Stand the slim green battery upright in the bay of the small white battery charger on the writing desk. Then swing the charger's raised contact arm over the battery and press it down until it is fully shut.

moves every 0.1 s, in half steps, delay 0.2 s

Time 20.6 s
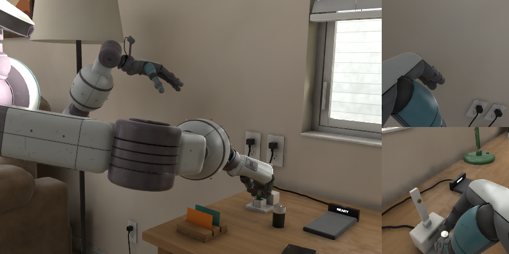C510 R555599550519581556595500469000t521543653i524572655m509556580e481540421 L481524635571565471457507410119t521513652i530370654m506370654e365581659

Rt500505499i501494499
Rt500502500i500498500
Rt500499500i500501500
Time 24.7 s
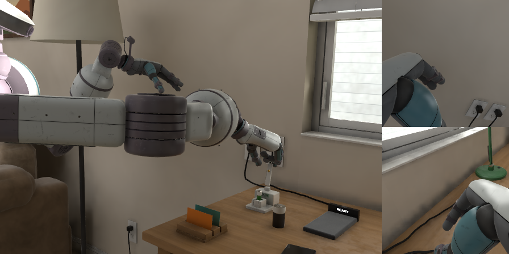C510 R564579566519581556595500469015t521533653i523583655m509554593e484529438 L481524636571565471457507410119t521513652i530370654m506370654e365581659

R484512482
R475508471
R468500466
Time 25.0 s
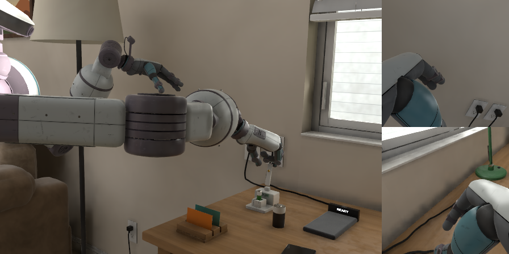C510 R563579566519581556595500469015t521533653i523583655m509554593e484529437 L481524636571565471457507410119t521513652i530370654m506370654e365581659

R465502459
R461510457
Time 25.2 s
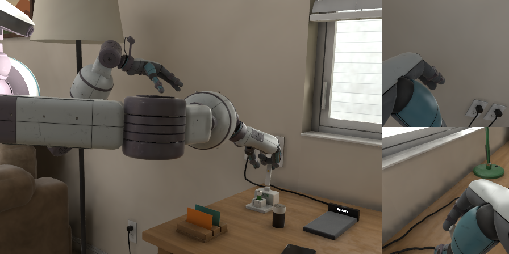C510 R561580563519581556595500468015t521533653i523583655m509554593e484530434 L481524636571565471457507410119t521513652i530370654m506370654e365581659

R465524459
R468532464
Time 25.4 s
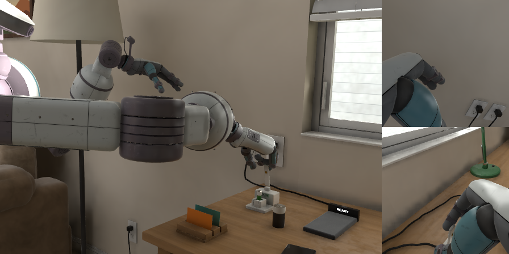C510 R557580559519581556595500468015t521533653i523583655m509554593e483530429 L481524636571565471457507410119t521513652i530370654m506370654e365581659

R475540471
R481540478e495514477
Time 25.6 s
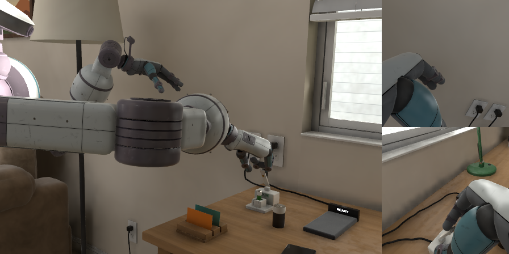C510 R553582555519581556595499468015t521533653i523583655m509554593e482531424 L481524636571565471457507410119t521513652i530370654m506370654e365581659

R488536486
R493528493
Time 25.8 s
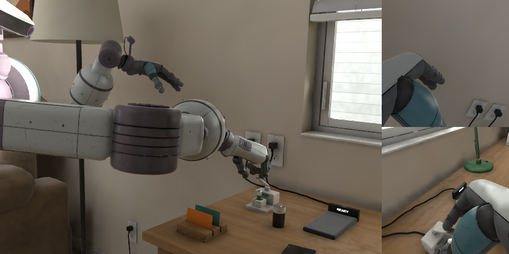C510 R551586551519581556595500468015t521533653i523583655m509554593e482533420 L481524635571565471457507410119t521513652i530370654m506370654e365581659

R498522498
R500520500
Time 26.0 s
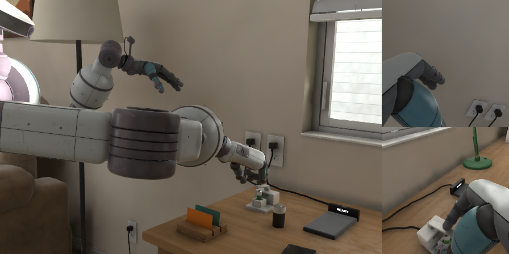C510 R549590550519581556595500468015t521533653i523583655m509554593e481534419 L481524635571565471457507410119t521513652i530370654m506370654e365581659

R500518500
hold
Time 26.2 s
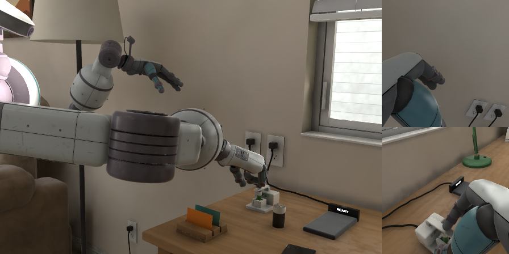C510 R549592549519581556595499468015t521533653i523583654m509554593e481536418 L481524635571565471457507410119t521513652i530370654m506370654e365581659

Ri498501501
hold
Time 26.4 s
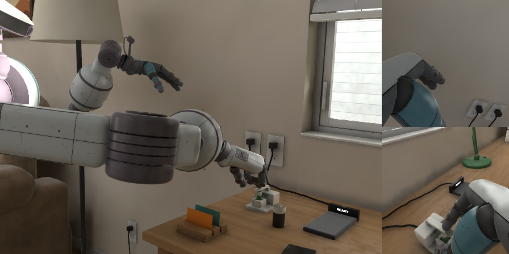C510 R549592549520580556595499468015t521533653i524582654m509554593e481536418 L481524635571565471457507410119t521513652i530370654m506370654e365581659

R500514502t500498500i497504501
R500502502t500494500i497509500
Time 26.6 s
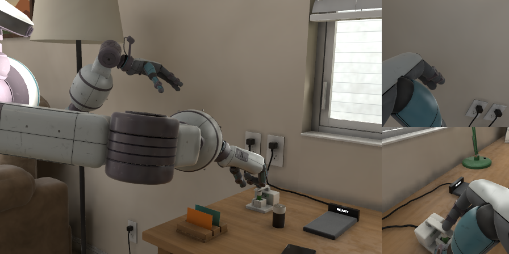C510 R549592549520580556595498468015t521533653i524582655m509554593e481536418 L481524635571565471457507410119t521513652i530370654m506370654e365581659

R500484500t500491500i496514500
R497460492t500489500i496518500
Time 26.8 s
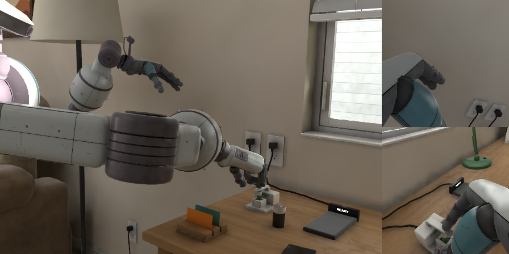C510 R549592549520580556595498469016t521532653i523582655m509554593e481536418 L481524635571565471457507410119t521513652i530370654m506370654e365581659

R490436483t500489500i498514500
R476436465t501489500i500508500
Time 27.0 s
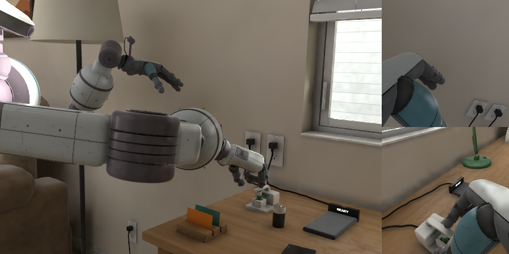C510 R549590549519581556595499468026t521527654i522592655m509554593e481535418 L481524636571565471457507410119t521513652i530370654m506370654e365581659

R470446448
R468460444t500495500e481470439
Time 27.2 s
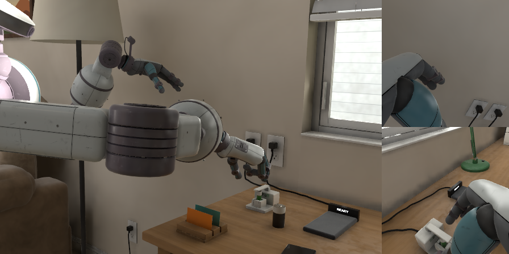C510 R547583547519581556595500468037t521520654i520601655m509554593e481532416 L481524636571565471457507410119t521513652i530370654m506370654e365581659

R474466449
R477472459
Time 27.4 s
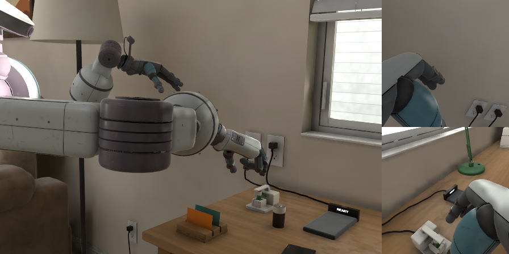C510 R544578541519581556595500468043t522515654i521603655m509554593e479529410 L481524636571565471457507410119t521513652i530370654m506370654e365581659

R482480470
R490488483
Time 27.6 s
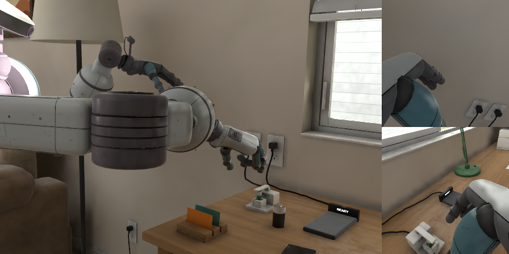C510 R541575536519581556595500468044t521514654i521603655m509554593e477526405 L481524636571565471457507410119t521513652i530370654m506370654e365581659

hold
hold
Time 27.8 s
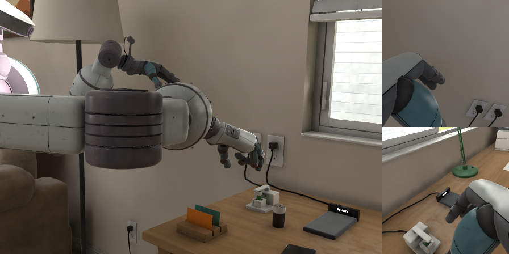C510 R539573534519581556595500468044t521514654i521603655m509554593e476525401 L481524635571565471457507410119t521513652i530370654m506370654e365581659

hold
hold
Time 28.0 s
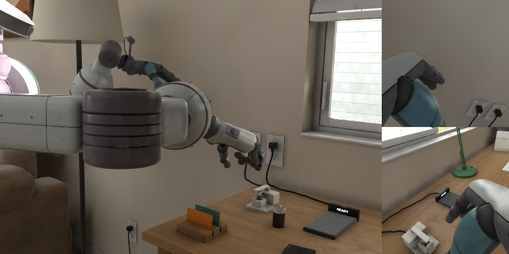C510 R539573533519581556595500468044t521514654i521603655m509554593e475525400 L481524635571565471457507410119t521513652i530370654m506370654e365581659

hold
R500498502
